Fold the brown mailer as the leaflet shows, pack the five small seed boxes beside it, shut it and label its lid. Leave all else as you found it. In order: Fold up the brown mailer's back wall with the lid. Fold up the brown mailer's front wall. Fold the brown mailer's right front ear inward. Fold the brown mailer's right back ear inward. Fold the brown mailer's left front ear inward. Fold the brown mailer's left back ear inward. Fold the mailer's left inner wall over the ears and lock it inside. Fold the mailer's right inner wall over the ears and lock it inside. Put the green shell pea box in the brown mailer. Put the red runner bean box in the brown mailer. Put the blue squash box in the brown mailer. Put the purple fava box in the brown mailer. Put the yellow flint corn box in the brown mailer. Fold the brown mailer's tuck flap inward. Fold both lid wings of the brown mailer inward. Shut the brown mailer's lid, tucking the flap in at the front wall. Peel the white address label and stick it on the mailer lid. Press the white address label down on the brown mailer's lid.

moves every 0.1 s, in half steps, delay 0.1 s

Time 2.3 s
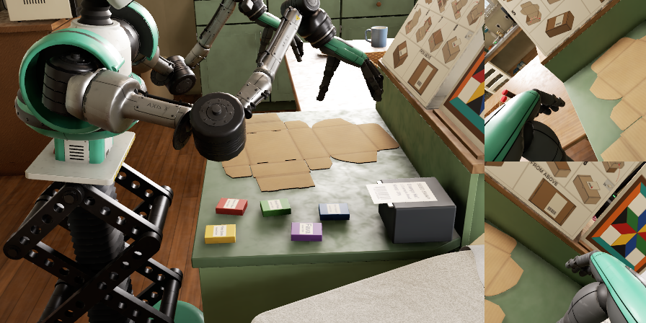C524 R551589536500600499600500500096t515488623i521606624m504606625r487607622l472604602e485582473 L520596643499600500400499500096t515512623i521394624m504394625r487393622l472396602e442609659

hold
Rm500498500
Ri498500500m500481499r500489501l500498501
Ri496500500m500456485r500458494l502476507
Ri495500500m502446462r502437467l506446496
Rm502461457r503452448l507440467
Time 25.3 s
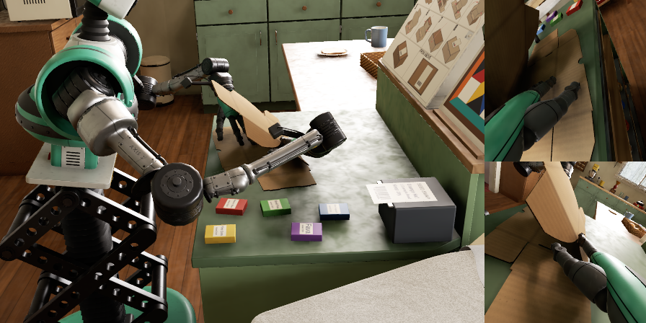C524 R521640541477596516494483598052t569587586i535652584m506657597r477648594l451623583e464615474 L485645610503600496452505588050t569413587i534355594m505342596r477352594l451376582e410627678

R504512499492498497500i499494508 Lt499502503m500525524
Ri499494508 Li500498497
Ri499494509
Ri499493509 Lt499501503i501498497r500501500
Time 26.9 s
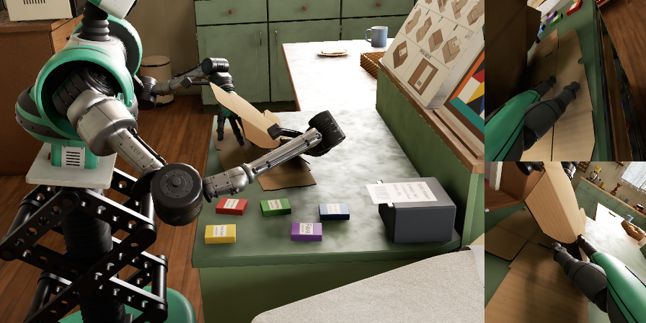C524 R521640541480597516492482598051t569587586i534650587m506657598r477648594l451623583e464615474 L485645610503600496453505588049t569413587i534354594m506342596r477352593l451376582e410627678

R503518496490498497500
R503518496490498497500i499491512 Li500498496
Li500498495
R503510496491500509500 Lt498501502i500497494
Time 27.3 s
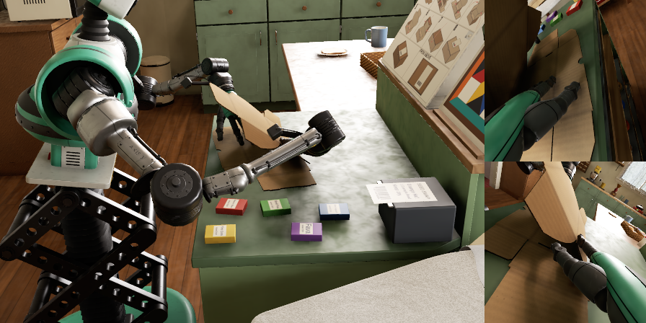C524 R522640541481597516492482598051t569587586i535650587m506657598r477648594l451623583e464615474 L485645610503600496453505588050t569413587i534354593m506342596r477352593l451376582e410627678

R501500496491504525500i499491512 Li500497493
R503492494491504535500i500491511 Li500498497
R505488493493506539500i500494507 Li500501500
R511480493495506538500i501496503 Li500501501
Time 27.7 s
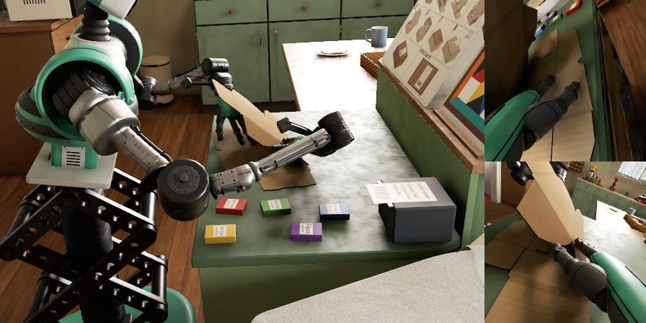C524 R521638541464592515498483598048t569587586i533644596m506657598r477648594l451623583e467614477 L485645610503600496453505588051t569413586i534353592m506342596r477352593l451376582e410627679

R522472489495508536500t500501500i501499499 Li501499499
R542470475497510524500i502501497 Li501498497
R560470459497512510500i502502495 Lt498500502
R563478436494510497500i501504493 Li500500499
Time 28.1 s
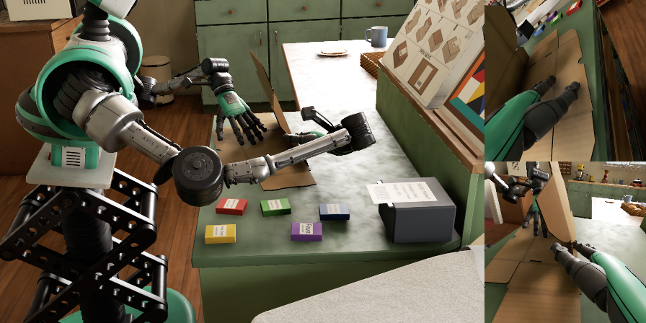C524 R526632537446582517509485599046t569588587i534641599m506657598r477648594l451623583e473610483 L485645610503600496453505588050t569413587i534354593m506342596r477352593l451376582e410627679

R554486412491508491500i500505493 Lt497500502i500501500
R541488399492508487500 Lt497500502
R532484397492510485500
R507472428498516482500e468488439 Lt497499502i500499498
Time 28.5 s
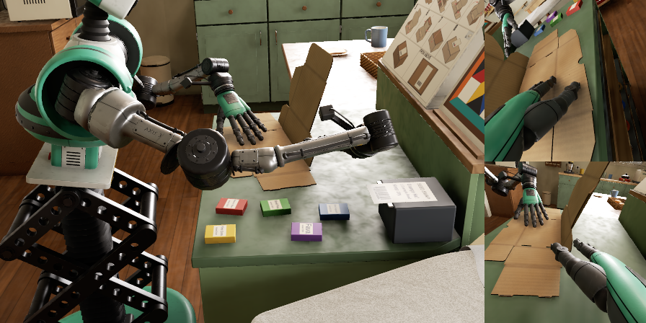C524 R536628519453586517515489598047t569588587i534644596m506657598r477648594l451623583e477602483 L485645610503600496453505588050t569413587i534355594m505342597r477352593l451376582e410627679

R478458467503520478500
R453448492507522477500 Li500498497
R443442505511526475500 Lm501527525
R438438510513526476500 Li500498496
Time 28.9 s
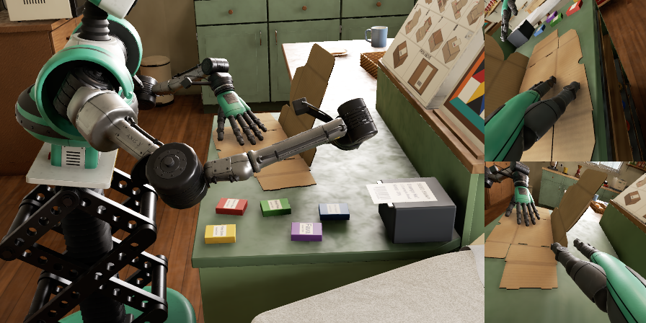C524 R531619512470592525527483595047t569588587i534644596m506657598r477648594l451623583e466602468 L485645610503600495453506588049t569412587i534354594m505342597r477352593l451376582e409627679

R436438512516526474500
R444444513513524477500e395448426 Lt497500502
R456458510510518483500e411424440 Li500499496
R469468506508514487500e423396454 Li500498495
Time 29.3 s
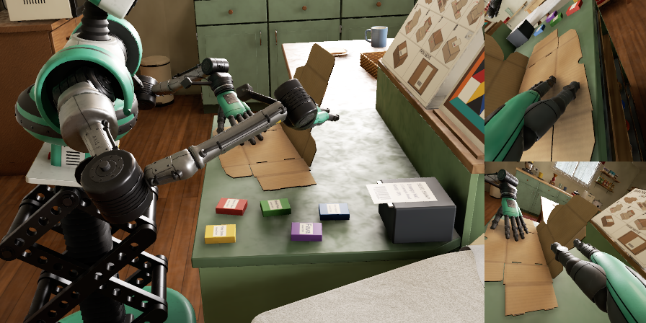C524 R519607514493593536539469587047t569588587i534644596m506657598r477648594l451623583e444597450 L485645610503600496453505588049t569412587i534354593m505342596r477352593l451376582e410627679

R472472514508508489500e433354469 Li500498495
R476476511505508491500e443338491 Li501497494m501528526
R490488501503508494500e462396501 Li501497493
R503500496502506500500 Li500499498
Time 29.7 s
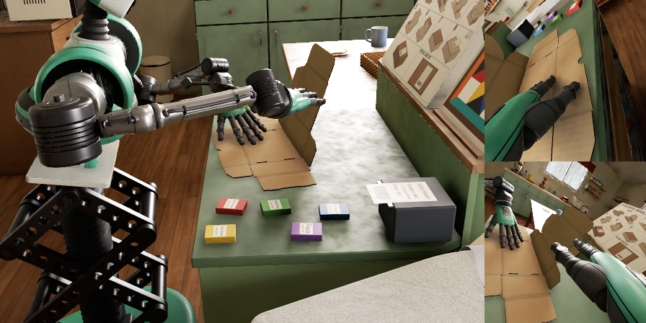C524 R513601516503592540542463583047t569588587i534644596m506657598r477648594l451623583e429569444 L485645610503600496453505588049t568412586i534353592m505342596r477352593l451376582e409627678

R506502499 Li500501501m502529526
R504504499 Li500501501
Li500498498
hold
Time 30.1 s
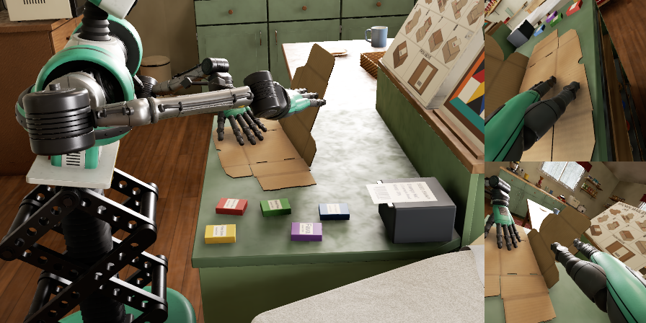C524 R513601516503591541543462582047t569588587i534644596m506657598r477648594l451623583e428565444 L485645610503600496453506588049t568412587i534355594m506342597r477352593l451376582e410627679

Li500498496
R504502503 Li500500499
R503502504
Li500500499
hold
